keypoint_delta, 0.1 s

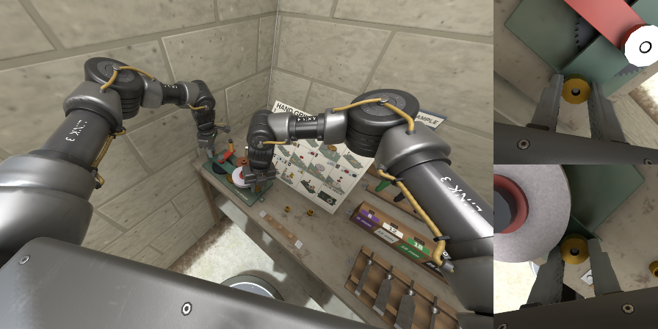R 42 551 352, 0 100 0, 98 0 21, 26. L -164 551 550, 0 100 0, -18 0 -98, 27. Base. Camera 618, 0 76 65, 100 0 0

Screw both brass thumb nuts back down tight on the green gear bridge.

R500500500489500506510500496 L499500500491500493509500509 B500500500
